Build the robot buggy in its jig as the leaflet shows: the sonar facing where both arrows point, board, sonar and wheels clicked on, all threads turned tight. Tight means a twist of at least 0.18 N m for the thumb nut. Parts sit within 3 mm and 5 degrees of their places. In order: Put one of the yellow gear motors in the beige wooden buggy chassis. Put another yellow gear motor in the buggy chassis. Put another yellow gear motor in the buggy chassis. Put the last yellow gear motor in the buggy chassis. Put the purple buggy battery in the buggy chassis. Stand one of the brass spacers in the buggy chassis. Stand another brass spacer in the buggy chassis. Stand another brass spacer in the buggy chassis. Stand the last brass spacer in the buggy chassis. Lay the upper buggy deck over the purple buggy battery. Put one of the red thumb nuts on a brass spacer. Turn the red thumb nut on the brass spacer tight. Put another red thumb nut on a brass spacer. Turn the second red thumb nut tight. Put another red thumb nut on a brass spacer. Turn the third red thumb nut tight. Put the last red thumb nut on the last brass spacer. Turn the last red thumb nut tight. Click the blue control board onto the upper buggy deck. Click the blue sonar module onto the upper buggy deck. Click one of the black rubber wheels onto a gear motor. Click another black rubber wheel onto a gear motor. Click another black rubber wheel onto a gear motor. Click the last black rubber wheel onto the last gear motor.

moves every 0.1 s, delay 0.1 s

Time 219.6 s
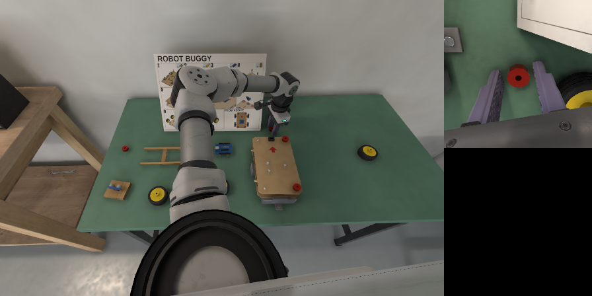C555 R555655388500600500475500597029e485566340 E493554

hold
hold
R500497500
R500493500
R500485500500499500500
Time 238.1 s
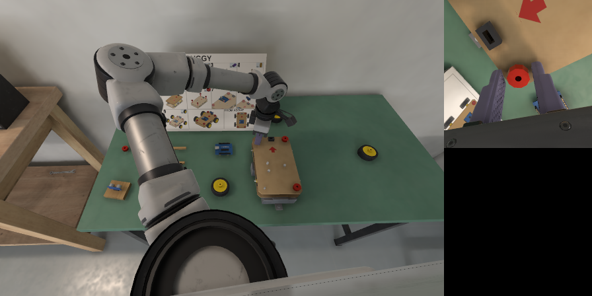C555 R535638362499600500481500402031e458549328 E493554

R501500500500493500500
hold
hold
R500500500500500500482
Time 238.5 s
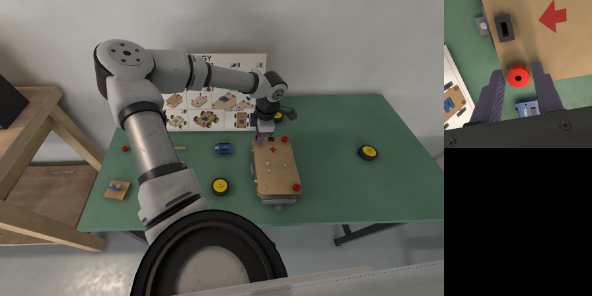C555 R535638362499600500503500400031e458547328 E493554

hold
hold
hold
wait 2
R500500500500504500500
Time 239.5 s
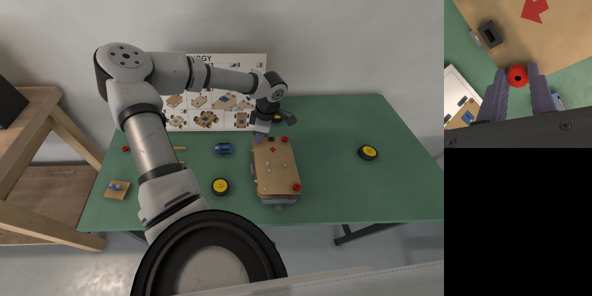C555 R535638362499600500465500406023e457549328 E493554

R500500500499559500500
R500500500499559500500
R500500500500560500500
R500501500500560500500
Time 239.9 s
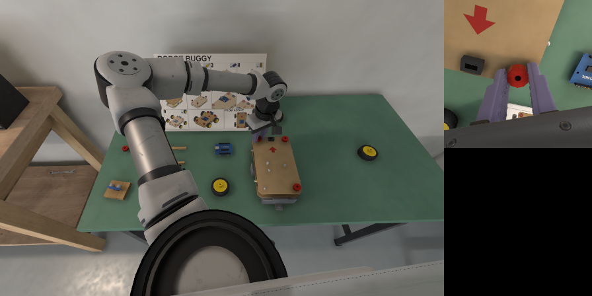C555 R535638362500600500408500461023e456552328 E493554

R500501500500560500500
R500501500499559500500
R500501500499559500500
R500501500500560500500
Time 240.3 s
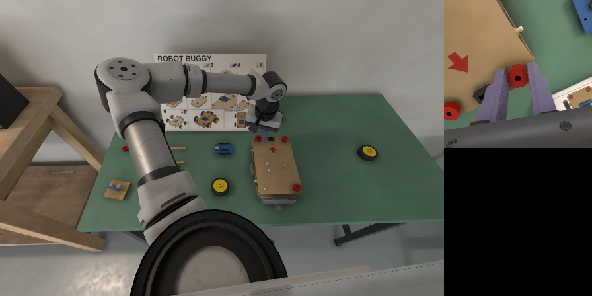C555 R535638362500600500409500541023e455555328 E493554

R500501500500560500500
R500501500500560500500
R500501500500559500500
R500501500500559500500
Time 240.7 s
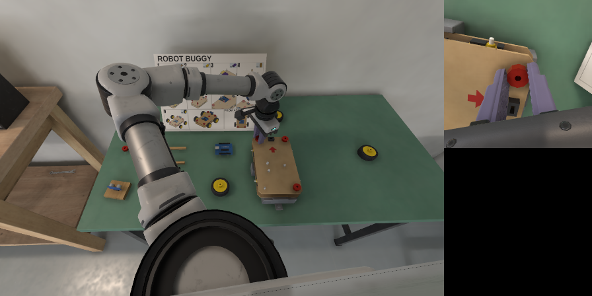C555 R535638362500600500468500595023e454558328 E493554

R500501500499560501500
R500501500499560501500
R500501500499560500500
R500501500500559500500
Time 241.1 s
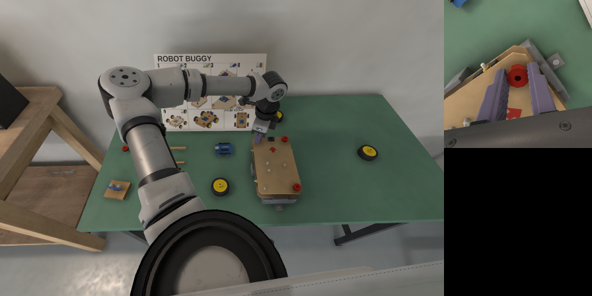C555 R535638362499600499547501588022e454560328 E493554

R500501500500559500500
R500501500499560500500
R500501500499560500500
R500501500499560500500
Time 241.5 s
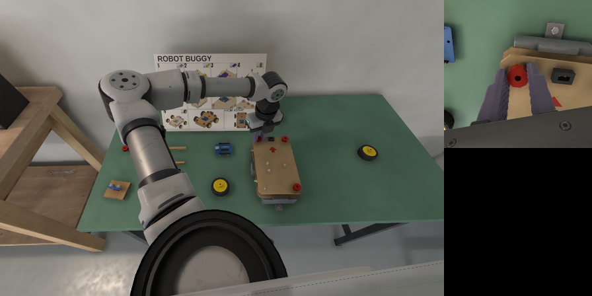C555 R535638362499600500597501525021e453561328 E493554

R500501500500559500500
R500501500500559500500
R500501500499560500500
R500501500499556500500
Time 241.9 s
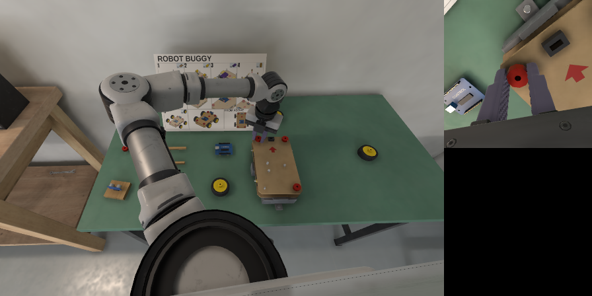C555 R535638362499600500585500447021e453563328 E493554

R500501500500537500500
R500501500500516500500
hold
hold
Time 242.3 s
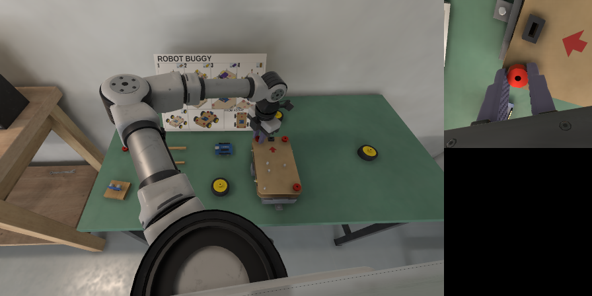C555 R535638362499600500554500416021e453564328 E493554

R500501500500499500510
hold
hold
hold
hold
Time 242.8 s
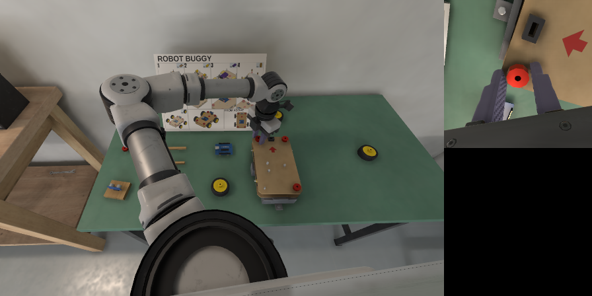C555 R535638362499600500554500416031e453564328 E493554

hold
R501500500500496500500
R501500500500477500500e499503500
R500500500500456500500
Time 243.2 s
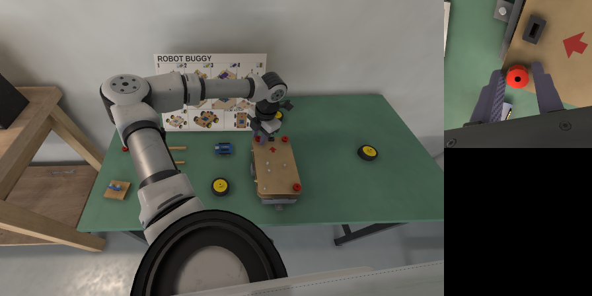C555 R535638362499600500558500418031e453564328 E493554

R499500500500444500500
R500499500501441500500
R500499500501440500500
R500500500500440500500
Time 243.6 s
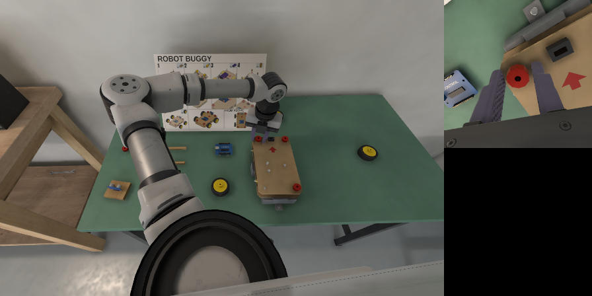C555 R535638362499600500598501481031e453564328 E493554

R500501500500441500500
R500500500500441500500
R500500500500440500500
R500500500500440500500
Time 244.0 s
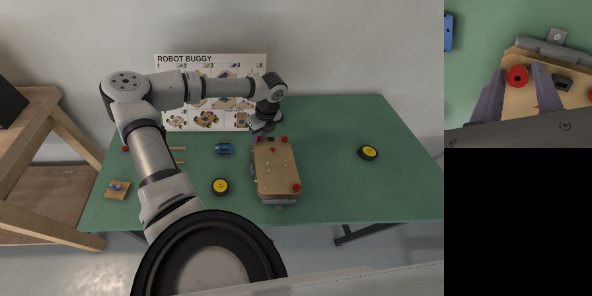C555 R535638362499600499581501558031e454562328 E493554

R500500500501441500500
R500500500501441500500
R500500500501440500500
R500500500500440500500
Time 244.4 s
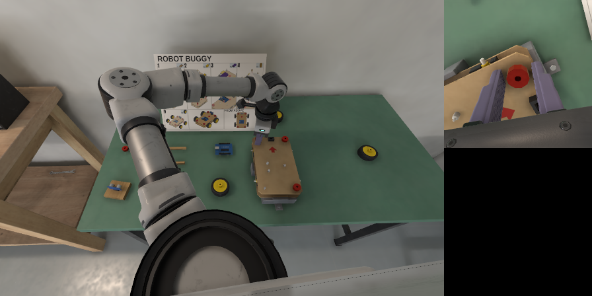C555 R535638362499600500513500599031e454560328 E493554

R500500500500441500500
R500500500501441500500
R500500500501440500500
R500500500501440499500
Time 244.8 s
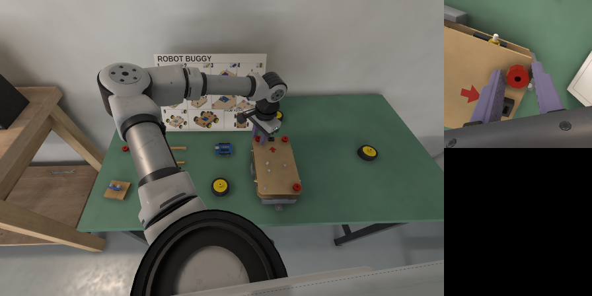C555 R535638362499600500436500577031e454558328 E493554

R500500500500441499500
R500500500500441500500
R500500500500440500500
R500500500501440500500
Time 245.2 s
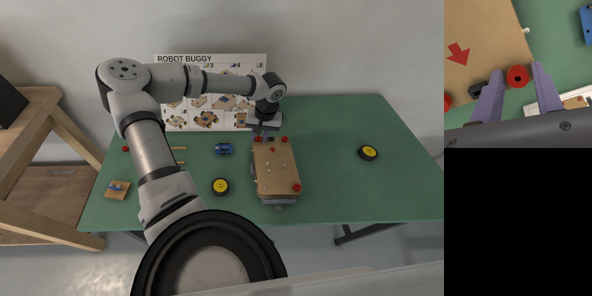C555 R535638362500600500400500506031e455555328 E493554

R500499500501441500500
R500499500500441500500
R500500500500440500500e503495500
R500500500500440500500
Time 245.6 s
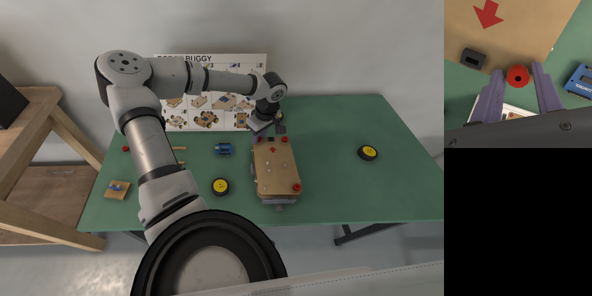C555 R535638362500600500428500431031e456552328 E493554

R500500500501441500500
R500500500501444500500
R500500500500463500500
hold
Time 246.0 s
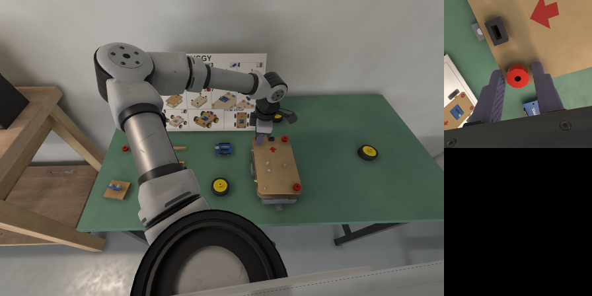C555 R535638362499600500498500400031e458549328 E493554

hold
R500500500500500500500
hold
hold
R500500500500500500482
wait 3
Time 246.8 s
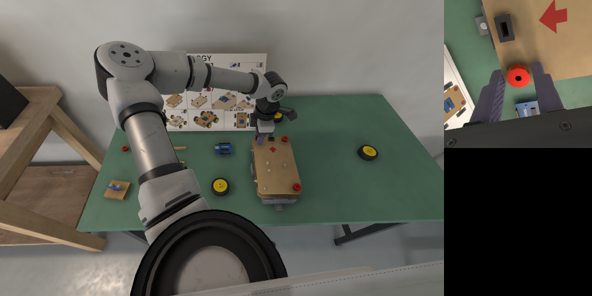C555 R535638362499600500504500400031e458548328 E493554

hold
hold
R500500500500513500500
R500500500500534500500
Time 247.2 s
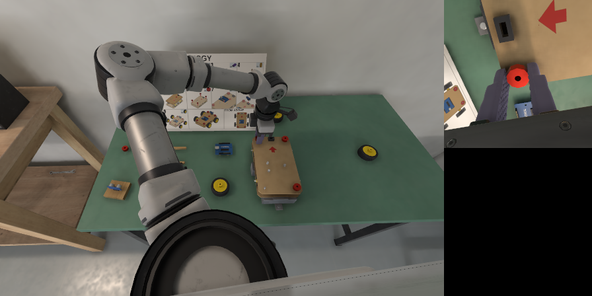C555 R535638362499600500504500400023e458548328 E493554

R500500500500552500500
R500500500499558500500
R500501500499559500500
R500501500499560500500
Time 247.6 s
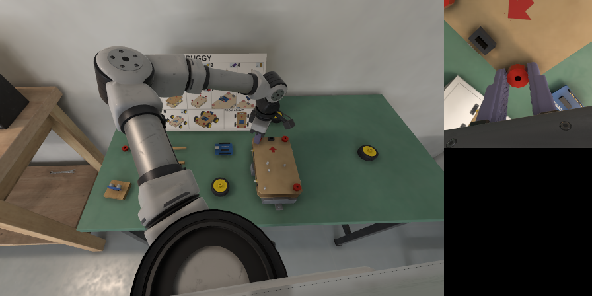C555 R535638362499600500447500415023e457551328 E493554

R500501500500560500500
R500501500500560500500
R500501500499559500500
R500501500499559500500
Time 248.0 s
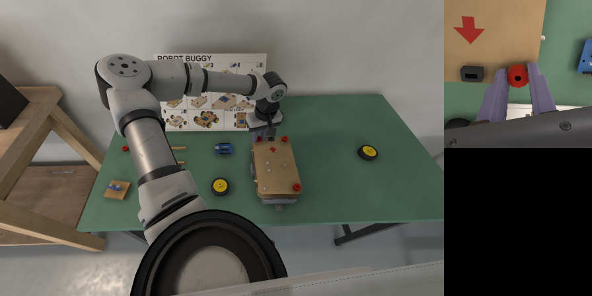C555 R535638362500600500402500481023e455554328 E493554

R500501500499560500500
R500501500500560500500
R500501500500560500500
R500501500500560500500
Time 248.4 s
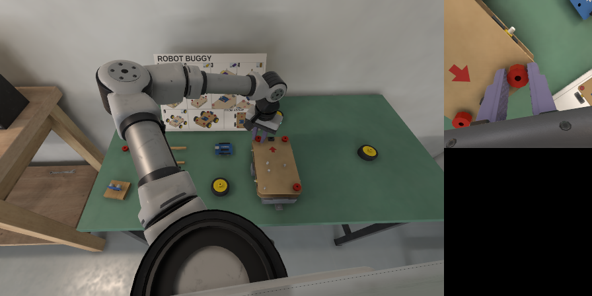C555 R535638362500600500419500559023e455557328 E493554

R500501500500560500500
R500501500499559501500
R500501500499559501500
R500501500499560500500
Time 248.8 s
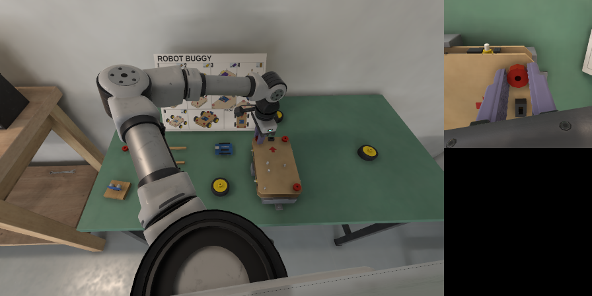C555 R535638362500600500488500599022e454559328 E493554

R500501500500560500500
R500501500499560500500
R500501500499559500500
R500501500499559500500
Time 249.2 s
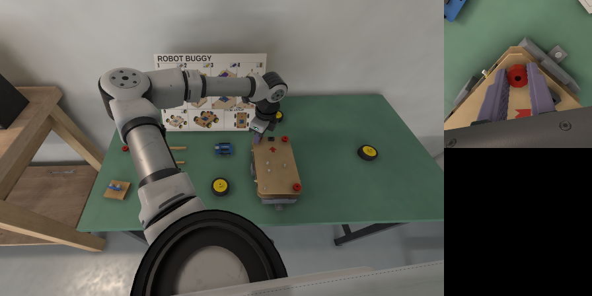C555 R535638362499600500565501576021e454561328 E493554

R500501500499559500500
R500501500499560500500
R500501500499560500500
R500501500499560500500
